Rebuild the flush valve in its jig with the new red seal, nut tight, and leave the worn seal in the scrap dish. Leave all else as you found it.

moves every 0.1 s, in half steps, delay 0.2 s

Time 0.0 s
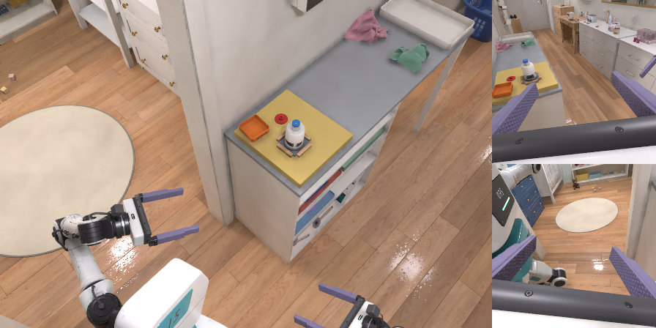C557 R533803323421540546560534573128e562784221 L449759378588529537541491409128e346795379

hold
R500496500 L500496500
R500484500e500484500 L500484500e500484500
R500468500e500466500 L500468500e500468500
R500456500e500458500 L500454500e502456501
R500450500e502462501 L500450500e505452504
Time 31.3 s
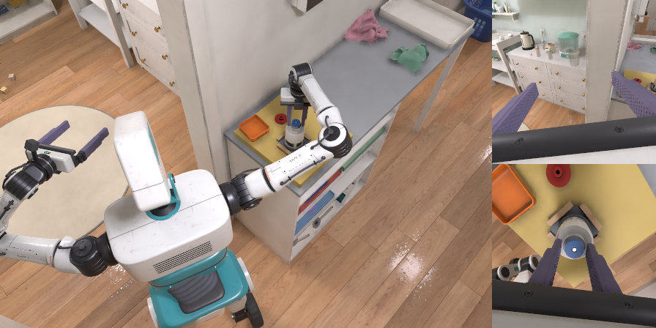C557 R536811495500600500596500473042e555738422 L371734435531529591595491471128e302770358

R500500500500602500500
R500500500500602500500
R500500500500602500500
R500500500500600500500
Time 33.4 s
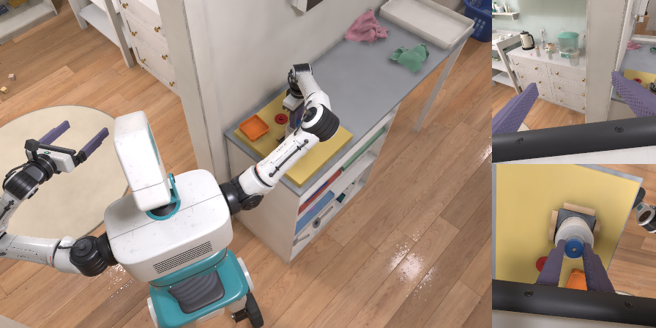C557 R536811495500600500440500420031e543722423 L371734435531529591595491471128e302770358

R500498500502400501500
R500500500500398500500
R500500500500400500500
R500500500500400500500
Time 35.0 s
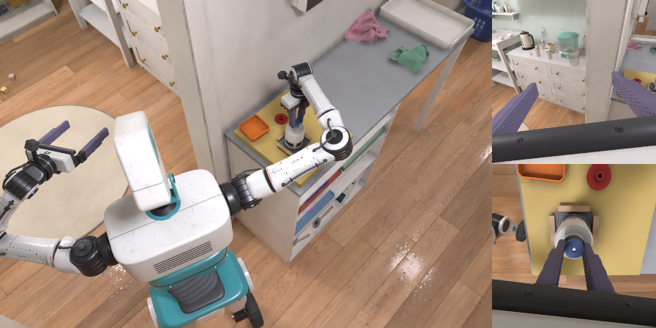C557 R536811495500600500561500579031e558746423 L371734435531529591595491470128e302770358

R498500499500398500500
R500500500500400500500
R500500500500400500500
R500500500500400500500
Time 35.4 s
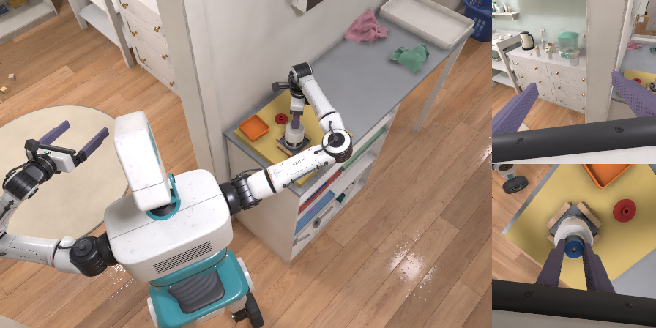C557 R536811495500600500489500599031e559750423 L371734435531529591595491470128e302770358

R500500500500400500500
R498500499500398500500
R500498500500406500500
R500492500500442500500
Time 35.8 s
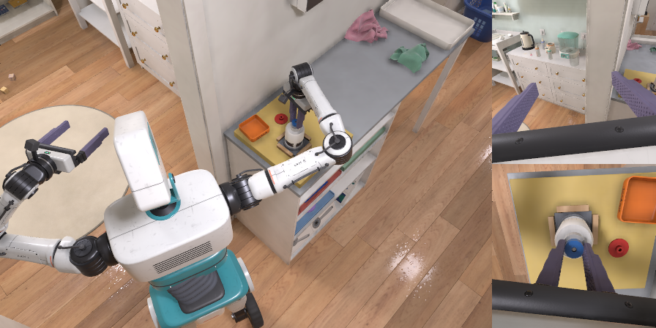C557 R536811495500600500423500564031e559752423 L371734435531529591595491471128e302770358

R500486500
hold
hold
R500500500
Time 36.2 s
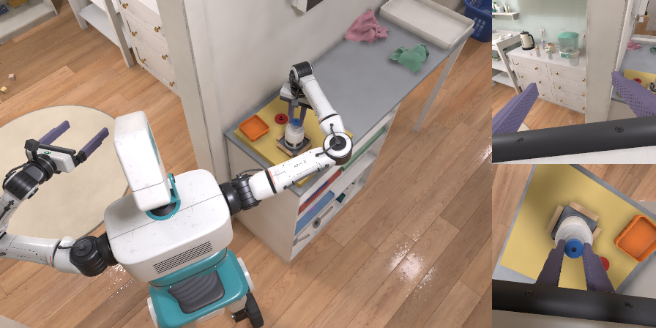C557 R536809495500600500409500542031e559753424 L371734435531529591595491471128e302770358

hold
R500498500
R500490500500508500500
R501480498500516500500e497492503
R501468496500526500500e493470495
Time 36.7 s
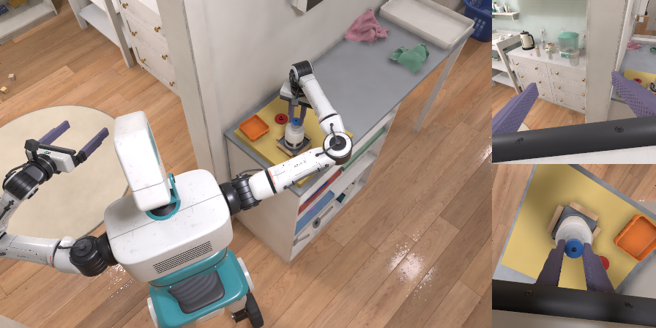C557 R536808495500600500410500544031e559753424 L371734435531529591595491471128e302770358

R504464495500534500500e490456492
R514472486500536500500e491450478
R525488477500536500500
R531502473500536500500
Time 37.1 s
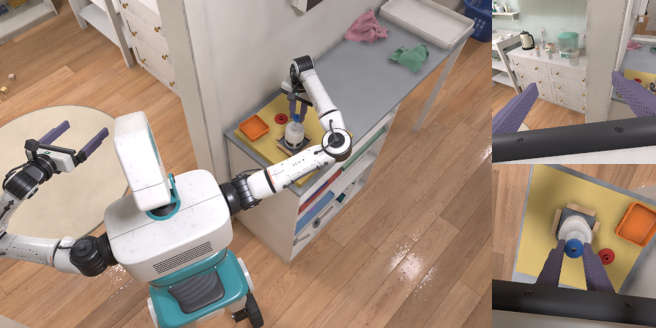C557 R538801493500600500423500564031e558745421 L371734435531529591595491471128e302770359

R532514471500536500500
R529522473500536500500
R527524474500536500500
R526526476498538499500
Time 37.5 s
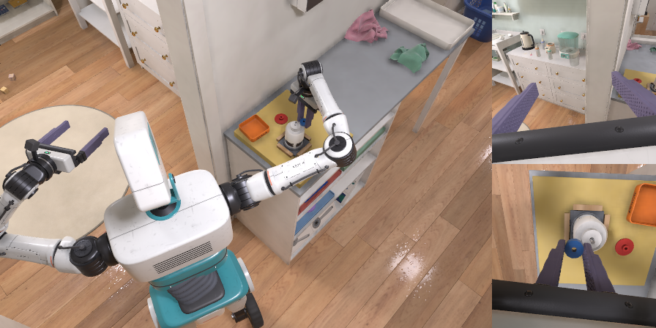C557 R544804487500600500444500583031e559741413 L371734435531529591595491470128e302770359

R525530479498538499500
R520532480500536500500
R520534480500536500500
R520536482500536500500
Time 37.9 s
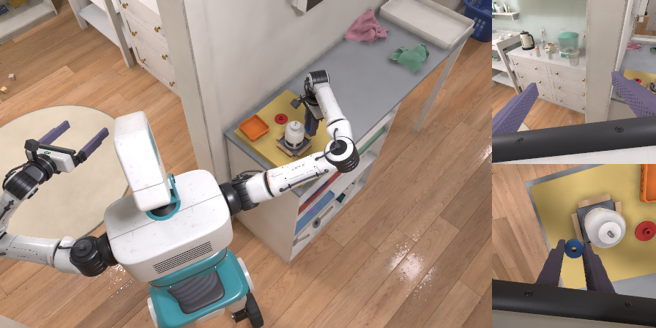C557 R550810482500600500469500595031e559739408 L371734435531529591595491470128e302770359

R517538483500536500500
R516538487500536500500
R515538488500536500500
R513540488500536500500
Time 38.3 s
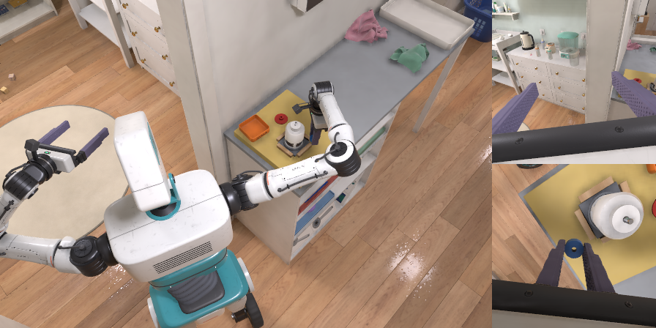C557 R554818479500600500497500600031e558738405 L371734435531529591595491470128e302770359

R511542489500538500500
R507542492500538500500
R507544494500536500500
R504544495501536498500
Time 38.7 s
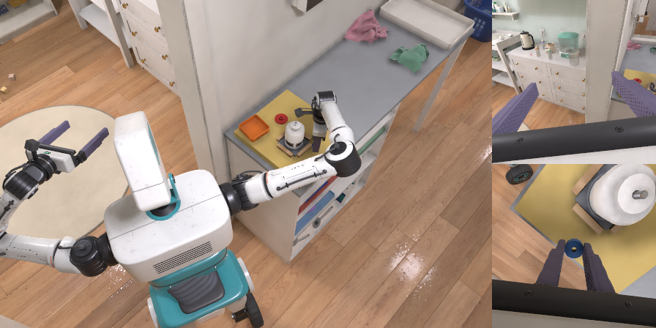C557 R556828476499600500526500597031e558737405 L371734435531529591595491470128e302770359

R503544497501536498500
R503542499500536500500
R500542500500534500500
R500534500500528500500
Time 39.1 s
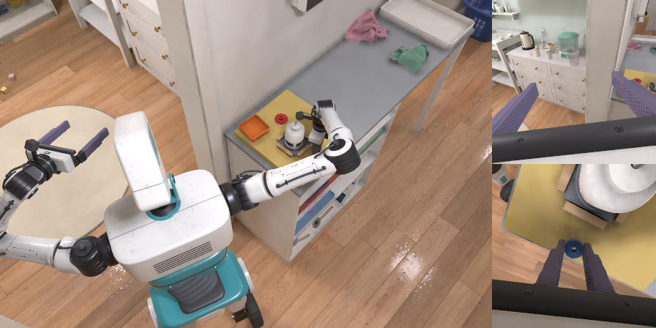C557 R557839476500600500554500584031e558738408 L371734435531529591595491471128e302770359

R500524500500520500500
R500510500500510500500
hold
R500500500
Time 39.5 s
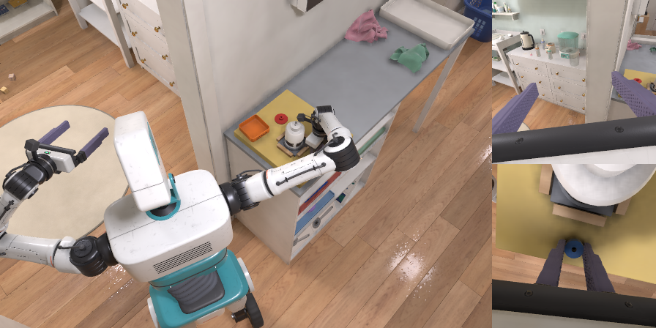C557 R557843476500600500564500576031e558739410 L371734435531529591595491471128e302770359

hold
R500500500500500500540
R500500500500500500540
R500500500500500500540
R500500500500500500540
R500500500500500500540
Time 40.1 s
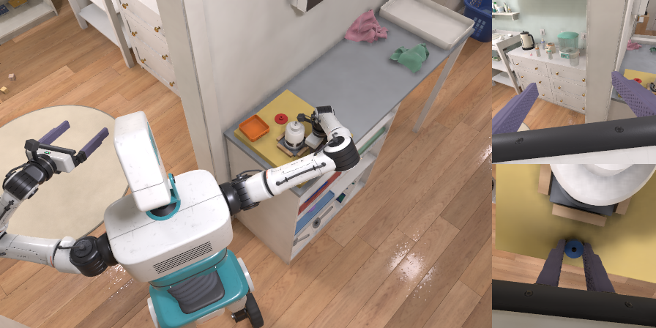C557 R557843476500600500564500576041e558739410 L371734435531529591595491471128e302770359

R500500500500500500531
hold
hold
hold
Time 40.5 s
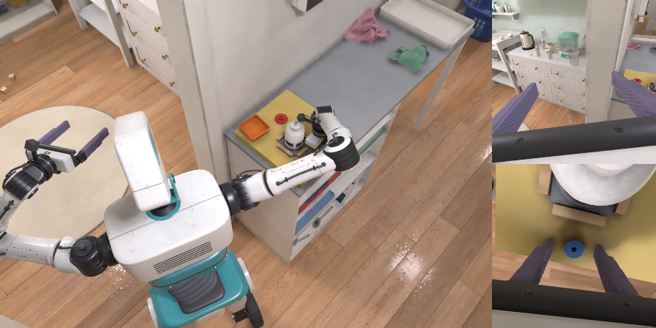C557 R557843476500600500565500576081e558739410 L371734435531529591595491471128e302770359

hold
R500496500
R499478502502502501500
R497458501502506501500
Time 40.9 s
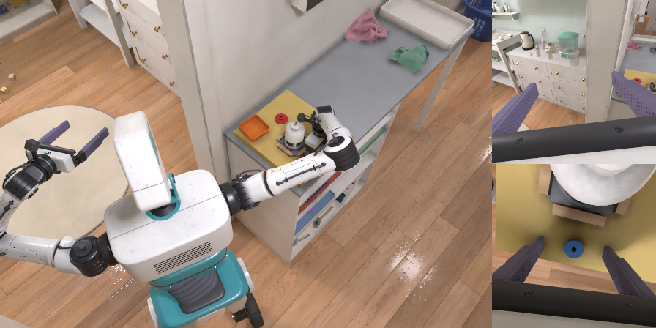C557 R557843475500600500565500576102e558739410 L371734435531529591595491471128e302770359

R498448499503518503500
R497450501504530506500
R498450506506534507500
R495448507508536507500
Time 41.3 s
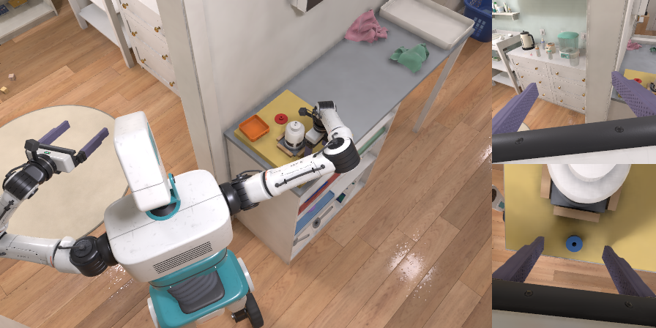C557 R556833476498600502574500567102e557735405 L371734435531529591595491471128e302770359

R493448508509536505500
R490448509509536505500
R489450513509536505500
R486452514509536503500
